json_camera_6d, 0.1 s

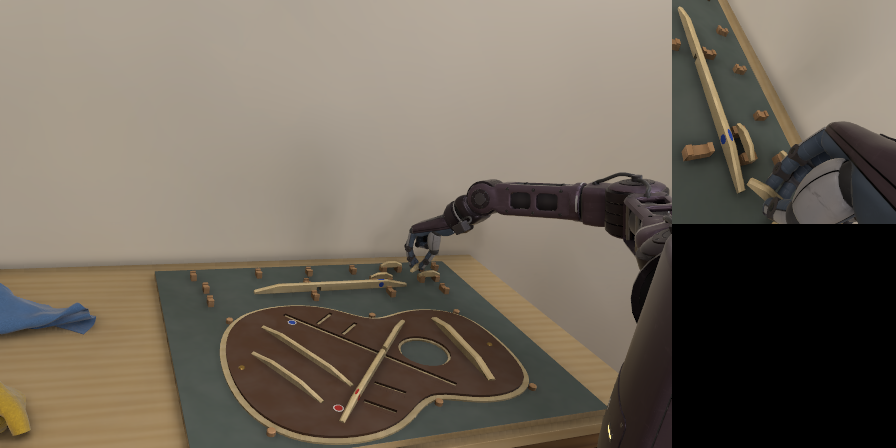R 166 78 1253, -17 91 38, -80 -36 48, 4, tips 13 31 104, 20 47 105, 6 47 105, -8 35 52, -18 33 47. Base. Camera 558, 13 -93 -35
{"arm": {"position": [0.166, 0.078, 1.253], "rotation": [-0.568, 0.225, -0.792, -0.804, -0.356, 0.476], "gripper": 0.004, "thumb": [0.013, 0.031, 0.104], "index": [0.020, 0.047, 0.105], "middle": [0.006, 0.047, 0.105], "ring": [-0.008, 0.035, 0.052], "little": [-0.018, 0.033, 0.047]}, "base": [0.000, 0.000, 0.000]}

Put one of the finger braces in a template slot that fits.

{"arm": {"position": [0.155, 0.088, 1.226], "rotation": [-0.418, 0.274, -0.866, -0.891, -0.312, 0.331], "gripper": 0.000, "thumb": [0.013, 0.033, 0.103], "index": [0.019, 0.046, 0.105], "middle": [0.005, 0.045, 0.104], "ring": [-0.008, 0.035, 0.052], "little": [-0.017, 0.034, 0.048]}, "base": [0.000, 0.000, 0.000]}
